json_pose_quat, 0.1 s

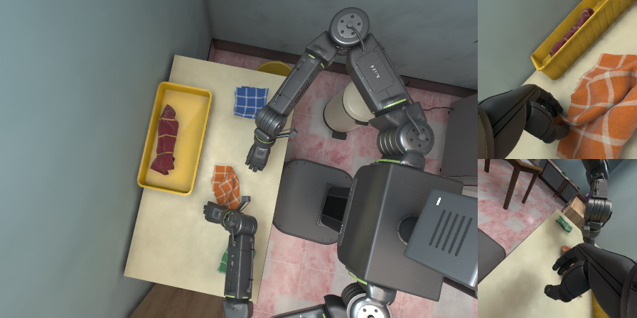R 391 -90 93, 0 0 -100, 2 100 0, 27, tips 13 19 105, 17 59 105, 3 59 105, -10 59 102, -23 62 92. L 493 113 13, 0 0 -100, -100 -1 0, 23, tips 13 -22 104, 18 -57 105, 3 -57 105, -10 -57 102, -23 -58 92. Base. Camera 443 -5 995, 2 -7 -100, -96 -27 0
{"right": {"position": [0.391, -0.090, 0.093], "rotation": [0.000, -0.011, -1.000, 0.002], "gripper": 0.027, "thumb": [0.013, 0.019, 0.105], "index": [0.017, 0.059, 0.105], "middle": [0.003, 0.059, 0.105], "ring": [-0.010, 0.059, 0.102], "little": [-0.023, 0.062, 0.092]}, "left": {"position": [0.493, 0.113, 0.013], "rotation": [0.001, 0.710, -0.704, -0.003], "gripper": 0.023, "thumb": [0.013, -0.022, 0.104], "index": [0.018, -0.057, 0.105], "middle": [0.003, -0.057, 0.105], "ring": [-0.010, -0.057, 0.102], "little": [-0.023, -0.058, 0.092]}, "base": [0.000, 0.000, 0.000]}

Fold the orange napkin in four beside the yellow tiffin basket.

{"left": {"position": [0.497, 0.111, 0.014], "gripper": 0.016, "thumb": [0.013, -0.024, 0.104], "index": [0.018, -0.052, 0.105], "middle": [0.003, -0.052, 0.105], "ring": [-0.010, -0.052, 0.102], "little": [-0.023, -0.053, 0.092]}}
